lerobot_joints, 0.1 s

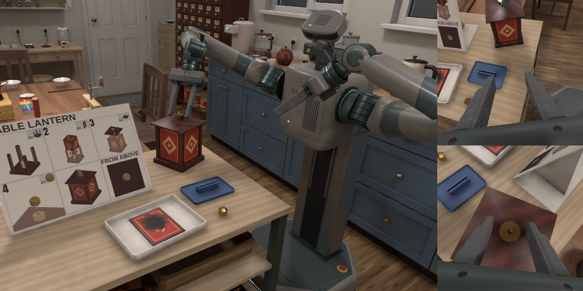R joints 127 59 -110 127 -86 58 33, 567 -210 200, 46 35 -82, 60 -80 0, 56. L joints 115 68 -74 134 -58 64 6, 417 163 305, 26 -67 -69, -93 -36 0, 50. Torso joints 571. Base. Camera 1144 849 626, -53 -74 -42, -82 57 4
{"right_j1.pos": 127.2, "right_j2.pos": 59.2, "right_j3.pos": -110.0, "right_j4.pos": 127.2, "right_j5.pos": -86.2, "right_j6.pos": 58.2, "right_j7.pos": 32.8, "right_grip.pos": 44, "left_j1.pos": 114.9, "left_j2.pos": 68.4, "left_j3.pos": -73.6, "left_j4.pos": 134.5, "left_j5.pos": -58.2, "left_j6.pos": 64.1, "left_j7.pos": 5.7, "left_grip.pos": 39, "t1.pos": 570.6, "forward.pos": 0.0, "left.pos": 0.0, "turn_left.pos": 0.0}

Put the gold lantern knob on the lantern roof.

{"right_j1.pos": 127.8, "right_j2.pos": 59.2, "right_j3.pos": -109.7, "right_j4.pos": 126.8, "right_j5.pos": -85.1, "right_j6.pos": 58.7, "right_j7.pos": 32.3, "right_grip.pos": 44, "left_j1.pos": 114.9, "left_j2.pos": 68.4, "left_j3.pos": -73.6, "left_j4.pos": 134.5, "left_j5.pos": -58.2, "left_j6.pos": 64.1, "left_j7.pos": 5.7, "left_grip.pos": 39, "t1.pos": 570.7, "forward.pos": 0.0, "left.pos": 0.0, "turn_left.pos": 0.0}
